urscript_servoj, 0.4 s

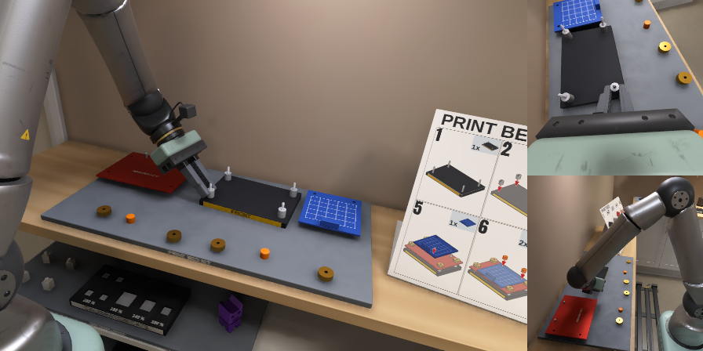R joints 8 23 16 120 -53 68 143, 436 -113 892, -13 -69 -71, -98 19 0, 14. Torso joints 424. Camera -142 -354 1261, 87 18 -46, 25 -96 9
servoj([0.1421, 0.3983, 0.2796, 2.0971, -0.9286, 1.1928, 2.4918])
rq_move(223)
set_torso([0.424])

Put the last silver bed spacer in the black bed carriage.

servoj([0.1433, 0.3973, 0.2788, 2.0986, -0.9295, 1.1914, 2.4912])
rq_move(176)
